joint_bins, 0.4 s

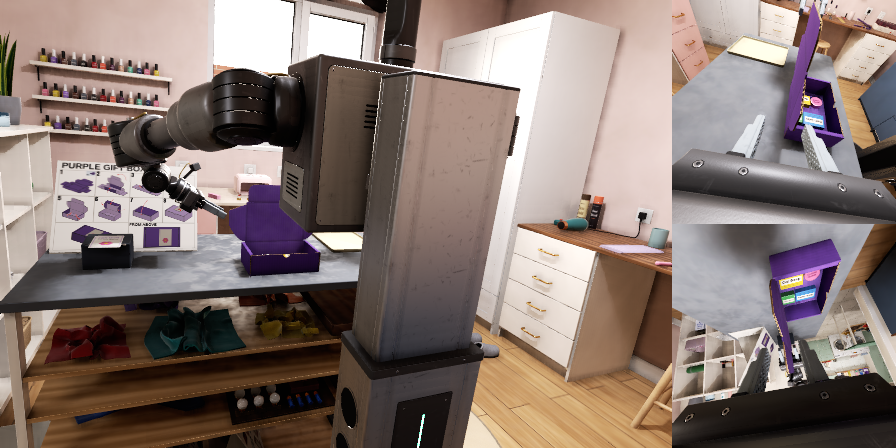R joints 90 31 -102 76 -37 37 59, 609 -92 1027, -2 77 -64, -100 -3 0, 40. L joints 72 33 -76 45 -69 45 15, 622 229 958, 3 -87 -50, -100 -3 0, 52. Torso joints 771. Base. Camera -635 380 1238, 89 -39 -23, -38 -92 9

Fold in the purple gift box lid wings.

128 127 128 127 128 127 128 93 141 103 55 78 170 193 140 120 128 128 128 128
